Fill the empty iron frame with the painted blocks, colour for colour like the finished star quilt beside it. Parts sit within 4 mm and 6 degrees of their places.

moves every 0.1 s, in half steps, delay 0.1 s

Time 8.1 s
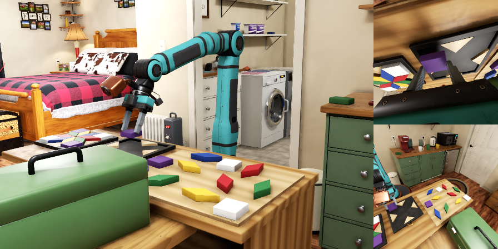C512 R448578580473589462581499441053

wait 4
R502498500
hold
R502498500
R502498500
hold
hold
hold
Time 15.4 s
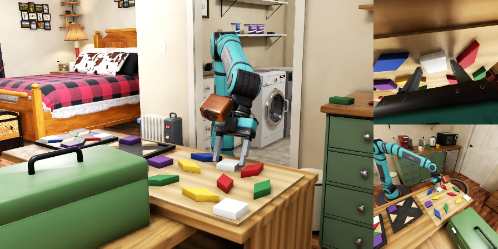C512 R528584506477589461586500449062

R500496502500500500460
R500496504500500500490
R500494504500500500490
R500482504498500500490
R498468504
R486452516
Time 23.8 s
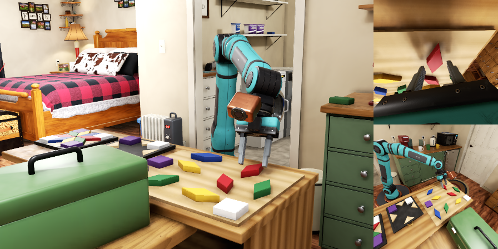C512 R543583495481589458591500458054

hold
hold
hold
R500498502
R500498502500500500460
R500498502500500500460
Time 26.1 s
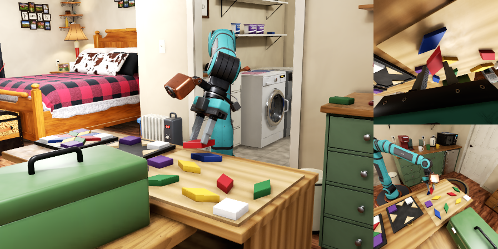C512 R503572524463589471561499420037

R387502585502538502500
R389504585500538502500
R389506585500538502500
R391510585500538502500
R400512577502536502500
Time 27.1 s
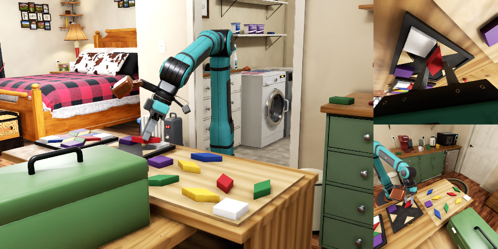C512 R463577554454588492516500401037

hold
hold
R502504502
R502510502498500498500
R502516502
R500518502
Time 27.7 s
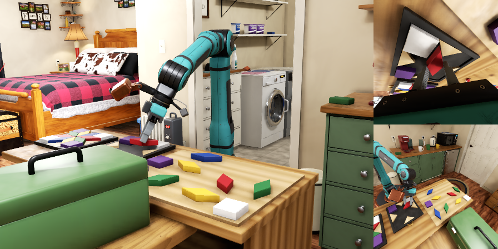C512 R463579555454589493515500401037

R500518502
R500518502
R502512502
R504508500
R504502500
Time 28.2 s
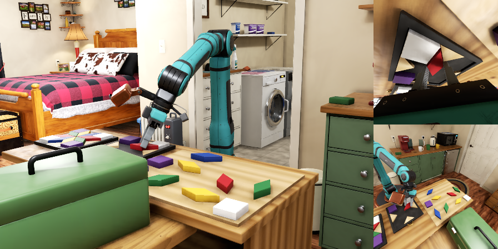C512 R463583555454589492515499401037

hold
hold
R500498502500500500517
hold
hold
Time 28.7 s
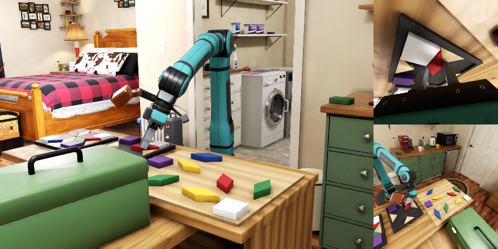C512 R463584555454589493515500401054

hold
R502494502
R502484502
R504470502
R512452496
R528440486500502500500
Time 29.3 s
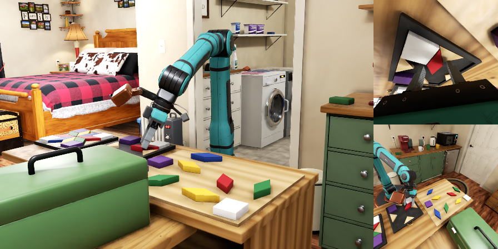C512 R464581554454589493515499401054

R558440470500504500500
R584448455500506498500
R602462445500506498500
R608476441500508498500
R610488441
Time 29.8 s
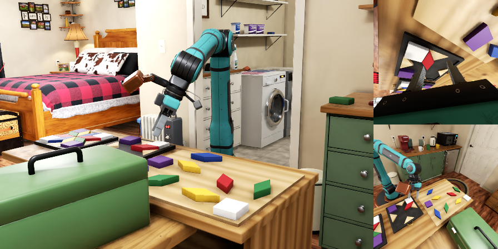C512 R481570544455589494511499401054

R612496441500506498500
R612506439500506498500
R610514441500506498500
R598528447502506498500
R582536457500504498500
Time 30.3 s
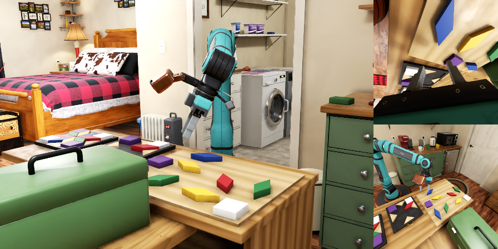C512 R503571532455589497507500400054

R556542472500504498500
R534538484
R514524494500502500500
R504510500
hold
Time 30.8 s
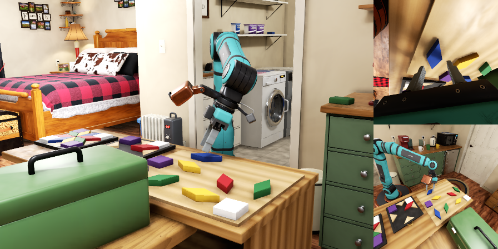C512 R513579527455589498504500400054

hold
hold
R500506502
R500516502
R500520502
R500516502
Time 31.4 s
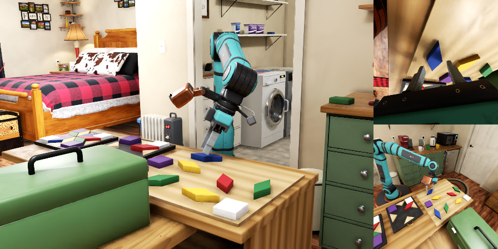C512 R513581527455589498504500400054

R500508502
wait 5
R500498504
hold
hold
hold
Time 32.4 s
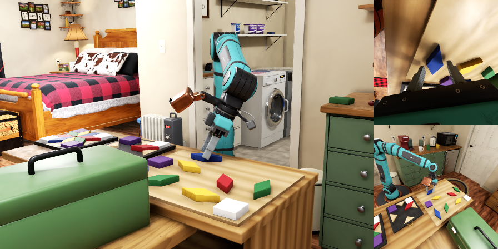C512 R512583527455589498504500400054

R500496504500500498460
R500496504500500498460
R500496502500500500460
R500496502498500500490
R500490502498500500490
R500478504500500500490
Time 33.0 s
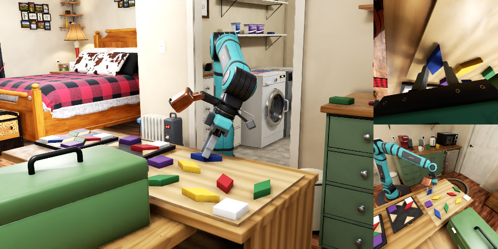C512 R512583527456590498504500400037

R494462508500496500500
R484450514500488500500
R462446528498478500500
R438452546498468500500
R420466559500460500500
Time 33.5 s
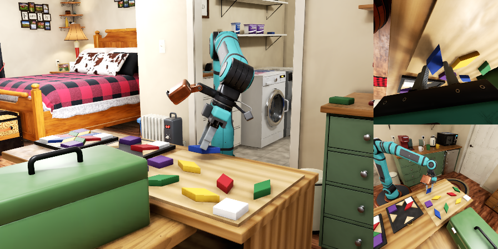C512 R509575529456590494513500401037

R410476567500456500500
R408484569500456502500
R408490569498456502500
R408494569498456502500
R408498569498456500500
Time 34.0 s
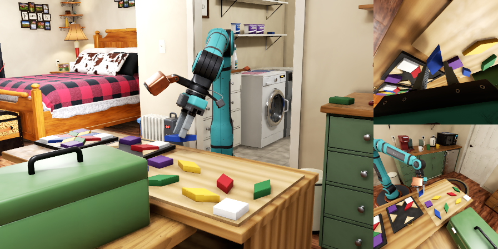C512 R489571543460590480544500410037

R408502569500456500500
R408506569500456500500
R414512565500458502500
R422516562498462502500
R440520550498468502500
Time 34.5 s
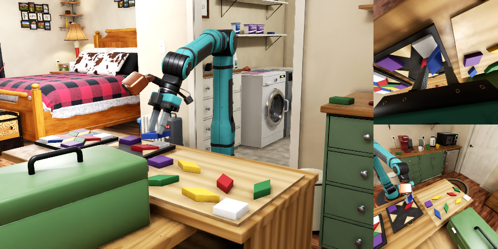C512 R469573558469590468571500429037

R458522536500476500500
R476520520500484500500
hold
R498504504
hold
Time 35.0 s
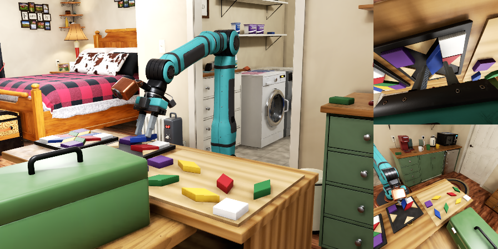C512 R462578563474589464580499441037

hold
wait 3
R502498500
hold
hold
hold
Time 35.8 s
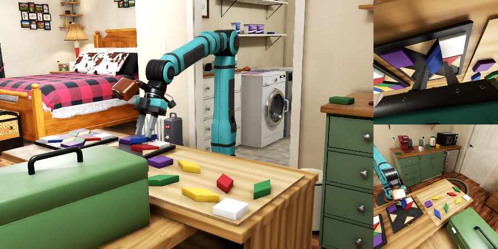C512 R462578563474589464580499441037

R500502502
R500504502502498500500
R500508502
R500508502
R502510502
R502510502
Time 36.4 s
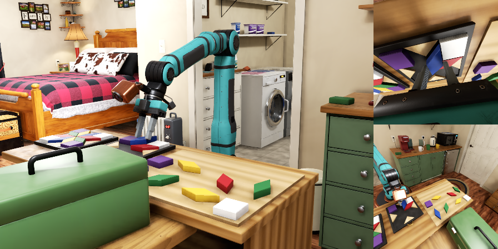C512 R462580563474590464581500441037

R502510502
R500510502
hold
hold
hold
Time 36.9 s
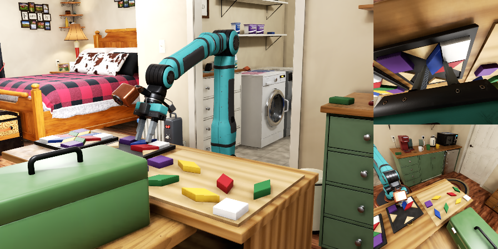C512 R462582563474590464581500441037

hold
R502498502500500500517
hold
hold
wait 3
R502484500
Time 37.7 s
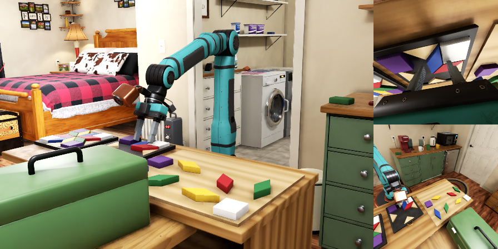C512 R462582563474590464581500441054

R506472496500502500500
R518460480498504502500
R534458460498506502500
R554462434498506502500
R569466416500508500500
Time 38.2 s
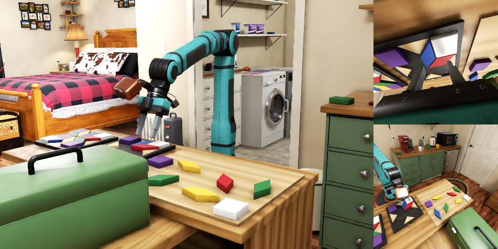C512 R467575557472589465579500439054

R579472404500508500500
R581476403498510500500
R583482401498510500500
R583486403498510500500
R583488401498508500500
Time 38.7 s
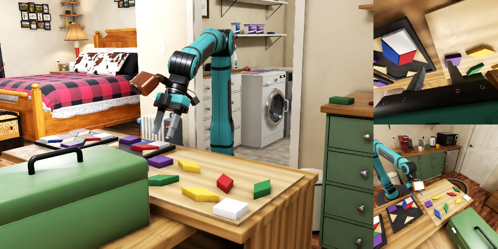C512 R486571534469589467574500433054

R581490403498508500500
R581492403498508500500
R581494403498510500500
R583496401498510502500
R583496401498508502500
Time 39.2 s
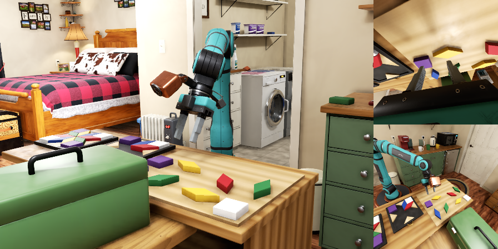C512 R501570514466589468569500428054

R583498401498508500500
R581500403498508500500
R581502403498510500500
R581504403498508502500
R581506403498508500500
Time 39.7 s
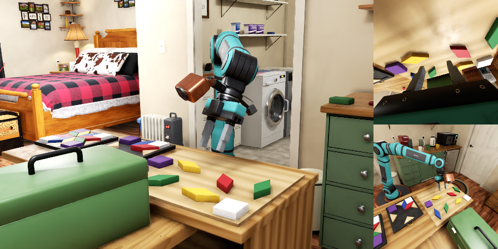C512 R519570492463588470564500423054

R581510403498508500500
R581514405498510500500
R581518405498510502500
R573522414498508502500
R562524426498506500500
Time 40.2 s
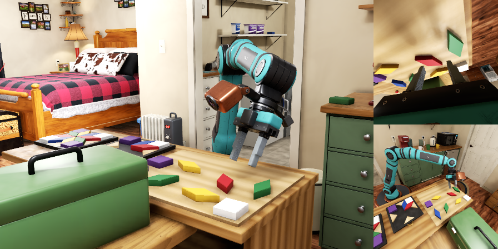C512 R537574470461588472559500419054

R544528446498504500500
R528526466500504500500
R514520484
R506506496
hold
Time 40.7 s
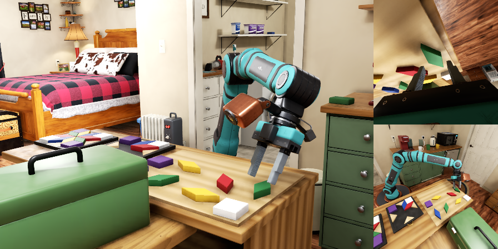C512 R543579462460587473557501418054

hold
hold
R500508502498500500500
R500518504
R500524504
R500520504
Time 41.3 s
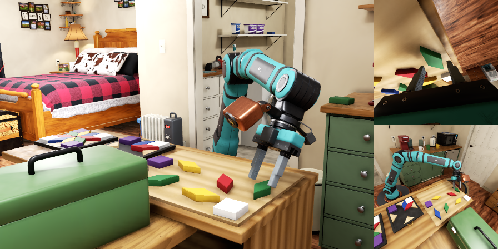C512 R543582462460587472557500418054

hold
hold
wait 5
R498496504
hold
hold
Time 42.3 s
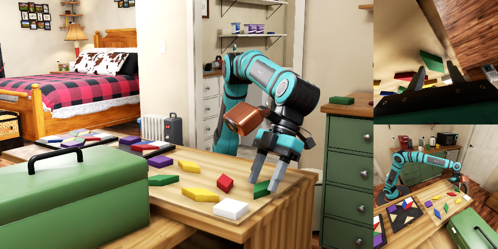C512 R543584462460587472557500418054

hold
hold
R502496502500500500460
R502496502500500500460
R500496502500500500461
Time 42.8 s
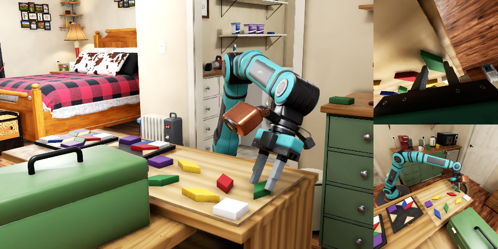C512 R543584462460587472557500418037

hold
R500488502
R500476502
R494460510500496500500
R480452524500492500500
R458450544500482500500
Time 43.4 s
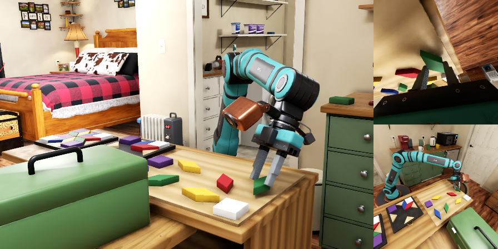C512 R542579463460587472558500419037

R434458568498474498500
R415468583498468498500
R409478591498466498500
R407484593500466500500
R407488591500466502500
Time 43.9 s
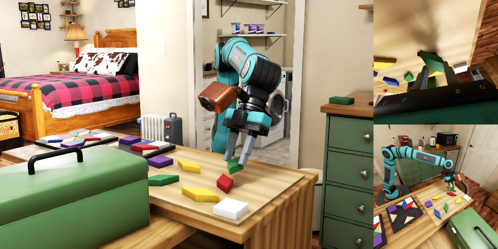C512 R525573480469587463575499434037

R407488593500466500500
R407490593500466500500
R407492595500466500500
R407494595500466500500
R407494595500466500500
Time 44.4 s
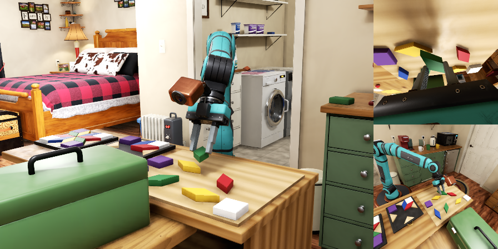C512 R505572500479587456590499456037

R407496593500466500500
R407498593500466500500
R407500593500466500500
R407500595500466500500
R407502595500466502500
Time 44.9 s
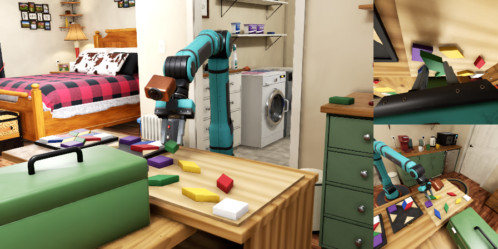C512 R484572520491587452598499480037

R407504595500466502500
R407508595500466502500
R411512589500466500500
R419514581500470500500
R436516568502474500500
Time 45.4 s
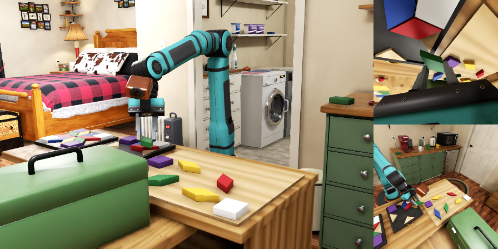C512 R465575539503587451600500506037

R454520550502480500500
R472518530
R488510514500494500500
hold
hold
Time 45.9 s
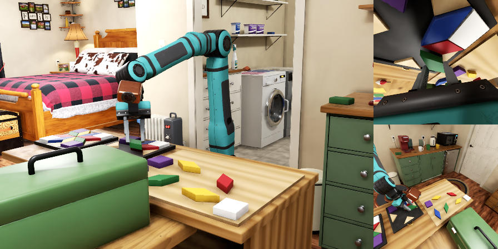C512 R458578546508587452599499515037

hold
R500498502
hold
hold
R502500502
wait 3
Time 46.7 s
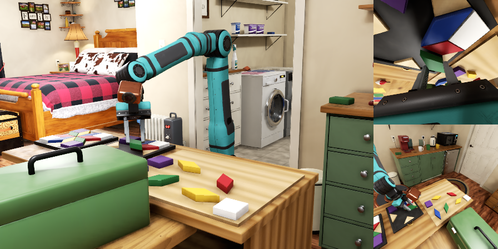C512 R458578546508587452599499515037

R500502502
R500508502
R500516502
R500518502
R500518502
R500514502
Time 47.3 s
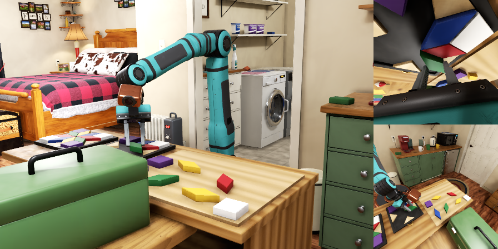C512 R458582546508587452599499515037

R502512502
R504508502
hold
hold
hold
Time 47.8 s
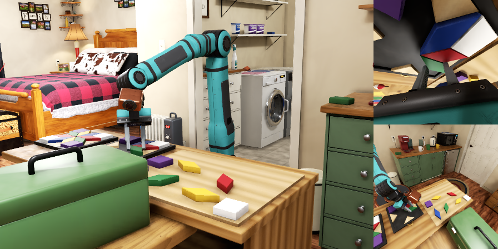C512 R459584546508587452599500515037

R500498502502500500517
hold
hold
hold
R502494502
R502482502
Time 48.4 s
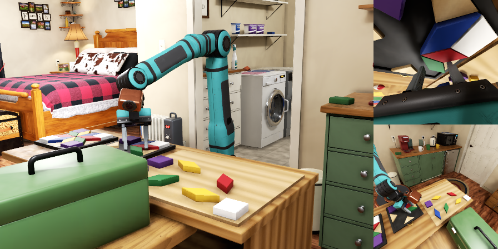C512 R459584546508588453599499515054

R504468500
R514454488498498502500
R530446470500496502500
R552448442500494500500
R572454420500492500500
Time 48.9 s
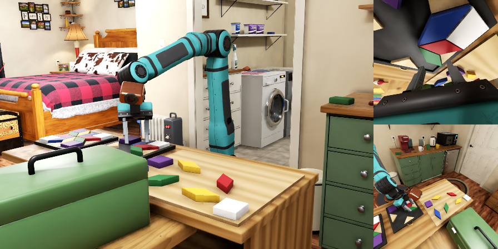C512 R462576543508588453599500516054

R585468407500490500500
R591476403500490500500
R591480401498490498500
R591486401498490498500
R591490401498490500500
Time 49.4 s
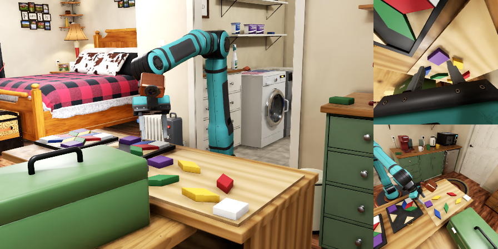C512 R480570522511588454597500523054

R591492401500490500500
R591494401498490500500
R589498401498490498500
R591504401498490498500
R591506401500490498500
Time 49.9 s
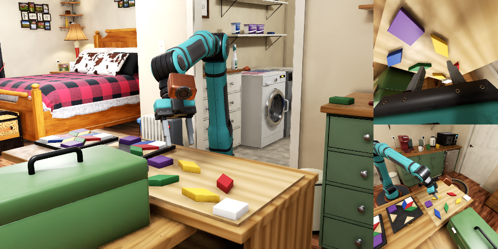C512 R499570500514588455595500530054

R591512401500490500500
R587516405498492500500
R581524415498492500500
R568530426498492500500
R550532446
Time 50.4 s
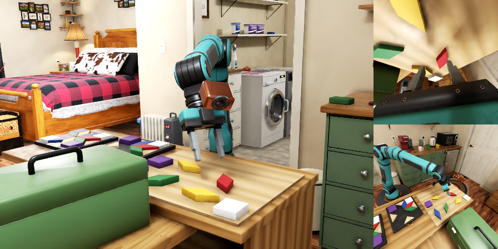C512 R519575477517588456593500537054

R530532466498496498500
R514520488
R504508498
hold
hold
